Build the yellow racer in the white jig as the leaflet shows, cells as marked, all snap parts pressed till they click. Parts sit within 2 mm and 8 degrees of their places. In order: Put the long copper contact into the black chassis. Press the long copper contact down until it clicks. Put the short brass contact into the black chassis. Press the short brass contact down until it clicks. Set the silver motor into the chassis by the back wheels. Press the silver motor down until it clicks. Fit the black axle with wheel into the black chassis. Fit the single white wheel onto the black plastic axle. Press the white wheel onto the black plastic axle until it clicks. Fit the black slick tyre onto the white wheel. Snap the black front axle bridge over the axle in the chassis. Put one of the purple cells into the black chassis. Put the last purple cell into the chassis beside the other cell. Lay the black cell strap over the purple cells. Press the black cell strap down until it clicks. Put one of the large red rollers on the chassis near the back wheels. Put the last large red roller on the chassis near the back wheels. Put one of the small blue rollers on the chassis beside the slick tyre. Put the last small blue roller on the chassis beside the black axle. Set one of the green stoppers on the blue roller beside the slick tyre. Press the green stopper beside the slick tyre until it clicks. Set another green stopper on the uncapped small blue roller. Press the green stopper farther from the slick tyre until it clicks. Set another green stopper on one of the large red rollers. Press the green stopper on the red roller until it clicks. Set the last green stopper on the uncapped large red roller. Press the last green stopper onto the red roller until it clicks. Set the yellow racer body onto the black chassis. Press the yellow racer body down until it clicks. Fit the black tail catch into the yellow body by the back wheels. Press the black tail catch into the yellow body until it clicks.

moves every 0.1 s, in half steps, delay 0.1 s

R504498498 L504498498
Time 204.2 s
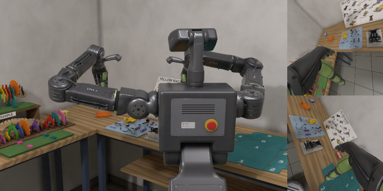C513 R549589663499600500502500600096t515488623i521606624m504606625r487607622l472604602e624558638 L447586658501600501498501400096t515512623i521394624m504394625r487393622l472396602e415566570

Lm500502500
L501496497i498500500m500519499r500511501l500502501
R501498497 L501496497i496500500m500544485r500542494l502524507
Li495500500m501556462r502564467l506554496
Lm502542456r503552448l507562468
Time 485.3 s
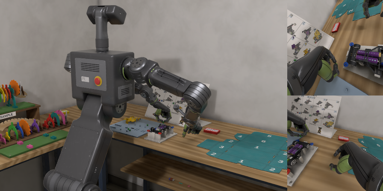C513 R555652676472585544567484573017t515524624i515570625m507544574r490540566l479539560e550574574 L528652724501600500401501489000t518465606i519446608m507455563r490459557l478459551e435588755

L541482427499528498500e557488470
L528496447499520498500
L517506468500512500500
L506506486500506500500
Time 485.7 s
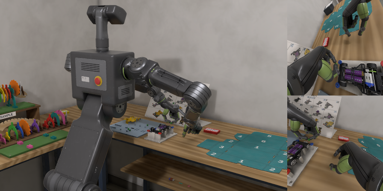C513 R555652676472585544567484573017t515524624i515570625m507544574r490540566l479539560e550574574 L537649708501600500401501510000t518465606i519446608m507455563r490458556l478459551e447585749

L500500496
hold
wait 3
L497500499
L498502501
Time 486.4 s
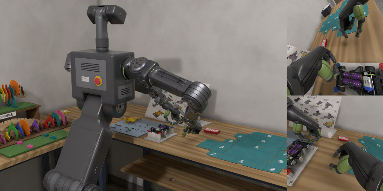C513 R555652676473585544567484573017t515524624i515570625m507544574r490540566l479539560e550574574 L538650706501600500401501513000t518465606i519446608m507455563r490458556l478459551e449586748

hold
L497500499
L496500497
L497502499
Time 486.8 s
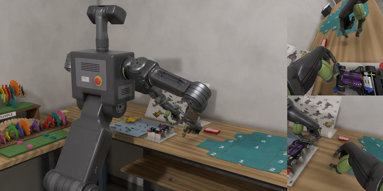C513 R555652676473586544567484573017t515524624i515570625m507544574r490540566l479539560e550574574 L539650706501600500401501513000t518465606i519446608m507455563r490458556l478459551e449586748

L497504499
hold
L497500499
hold
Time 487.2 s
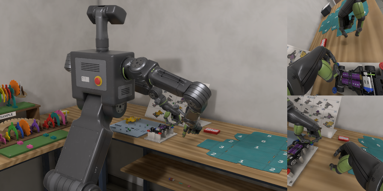C513 R555652676472585544567484573017t515524624i515570625m507544574r490540566l479539560e550574574 L539651706501600500401501513000t518465606i519446608m507455563r490458556l478459551e449587747

hold
hold
Lt500497499i500503498
Lt499500500i500501500
Lt500502500i500498500
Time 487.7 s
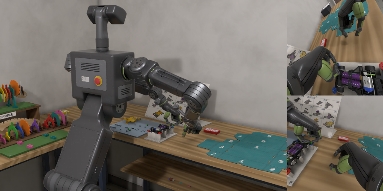C513 R555652676472585544567484573017t515524624i515570625m507544574r490540566l479539560e550574574 L539651706501600500401501513000t518465606i519446608m507455563r490458556l478459551e449587747

Lt500503500i500497500
hold
Lt500499500i499496500m500501505r500500503l500500503
Lm500502507r500501504l500501503
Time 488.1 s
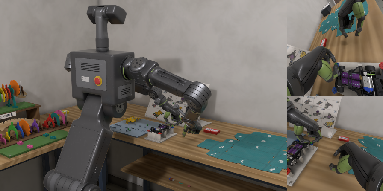C513 R555652676473585544567484573017t515524624i515570625m507544574r490540566l479539560e550574574 L538651706501600500401501513004t517468606i519443608m507455563r490458556l478459551e449587747

Lm499501509r500502507l500501505
Ll501502504
L495498503m500500502r500501504l500500503
Lm500500502r500500502l500500502
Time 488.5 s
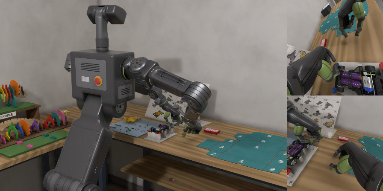C513 R555652676473585544567484573017t515524624i515570625m507544574r490540566l479539560e550574574 L538651706501600500401501513002t517466606i518440608m506457572r490460563l479461557e449587747

Lm500500502r500500502l500500502
Lr500500502l501501502
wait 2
Lt500496500i501506500
hold
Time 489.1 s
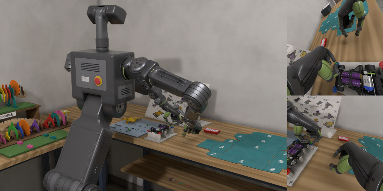C513 R555652676472585544567484573017t515524624i515570625m507544574r490540566l479539560e550574574 L538652707501600500401501513002t517466606i518440608m506457574r490460566l479461559e449587748

L496496500t500496500
Lt500502500i500501499
L498498501t501498498i501504497m500499499r500500499l500500499
Lt501496497i501506496m500499498r500499498
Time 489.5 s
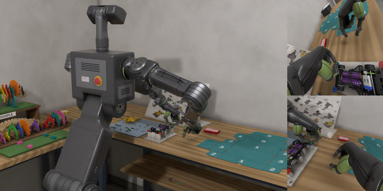C513 R555652676472585544567484573017t515524624i515570625m507544574r490540566l479539560e550574574 L538651707501600500401501513000t517464607i519444609m506457574r490460566l479461559e448587748

Li501506497m500500498r500500497l500499498
Lt500494497i501506497m500500498l500499498
L497500499i501507497m500500498r500500498
L497506499t500493496i501508496m500500498r500499498l500500498
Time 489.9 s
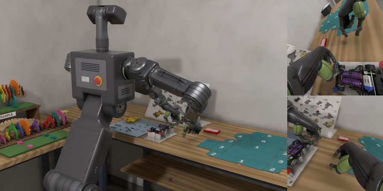C513 R555652676473585544567484573017t515524624i515570625m507544574r490540566l479539560e550574574 L538651707501600500401501513000t518464606i519445608m506456571r490460563l479460557e448587748

L496510500t501492496
L496514500i502509495m500500499
L496516500
L496520500
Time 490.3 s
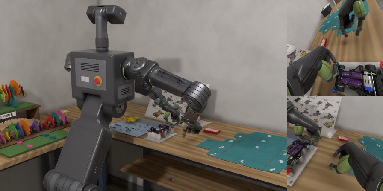C513 R555652676473586544567484573017t515524624i515570625m507544574r490540566l479539560e550574574 L538652707502600500401502513000t517464605i519445608m506456569r490459562l478460556e448587747

L495524498t502490496i501510495m500500499r500500499
L493528499
Lt503489496i502511495m500500499l500499499
L494520501
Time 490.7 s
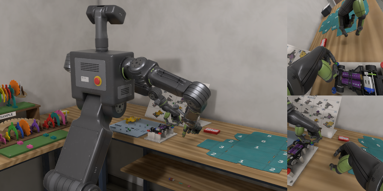C513 R555652676473586544567484573017t515524624i515570625m507544574r490540566l479539560e550574574 L539652707502600500401502513000t516464605i519445607m506456569r490459561l478460555e449588747

L492516502t503487495i502512494m500500499r499499499
L492510502
hold
L493510499t503486493i502514492m500500499r500500499l501500499
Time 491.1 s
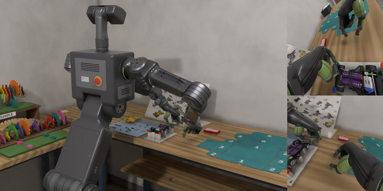C513 R555652676473585544567484573017t515524624i515570625m507544574r490540566l479539560e550574574 L539652707502600500401502513000t516464605i520445607m506456568r490458560l478459555e449588747

L493510499
Lt503485492m500500499r500500499
Lt504484492i503515491m500500499l500500499
L494508501t502492496i502508496
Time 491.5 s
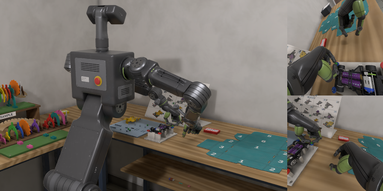C513 R555652676473585544567484573017t515524624i515570625m507544574r490540566l479539560e550574574 L539652707502600500401502513000t516464605i519445607m506456567r490459559l479459554e449588747

L494506501t501500500i500501500m500500501l500500501
L494504501t500502500i500498500m500500501l500500501
L493502499t500505501i499496500
L496496500t500505500i499495500
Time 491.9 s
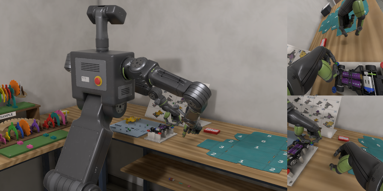C513 R555652676472585544567484573017t515524624i515570625m507544574r490540566l479539560e550574574 L538652707501600500401501513000t516465605i519444607m506456567r490458559l478459554e448588747

L496486500t500502500
L486480512i499496500m500500501r500500501l501500501
L465482532500496500500t501500501m500500504r500500502l501501503e470482529
L443490555500494500500m500500505l501502503
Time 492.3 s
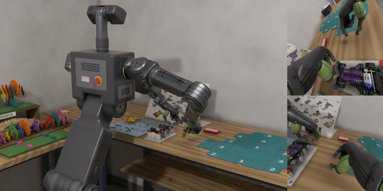C513 R555652676472585544567484573017t515524624i515570625m507544574r490540566l479539560e550574574 L536650709501600500401501512006t516468605i518439607m506456568r490458560l478459555e447587749

L425502571500494500500i500499501m500500505r500500502l501502503
L416514580500492500500m500500502r500500502l500501502
L413522580500492500500t501500500m500500502r500500502l500500502e411494538
L415526579500492500500r500500502e414492529
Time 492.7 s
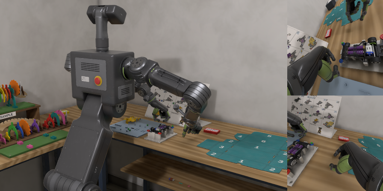C513 R555652677473586544567484573017t515524624i515570625m507544574r490540566l479539560e550574574 L520652725501600500400501506007t517468606i518437608m506456573r490459563l479461558e431585758

L418526577501492502500r500500502
L429528567499494503500
L448528548498496501500
L469520527500496500500r500501501
